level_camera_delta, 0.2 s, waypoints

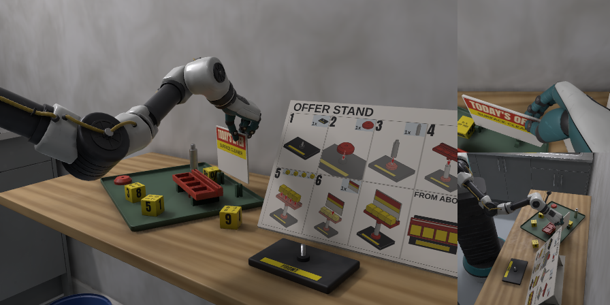R 17 254 1165, -11 91 41, 92 -6 38, 0, tips 15 39 124, 24 52 126, 7 53 125, -10 43 56, -22 42 51. Base. Camera 424, -1 25 97, 100 4 0

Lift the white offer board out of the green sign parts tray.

R500505500501502501500t503519493i497490496m499493496r499500500l501500500 B500500500
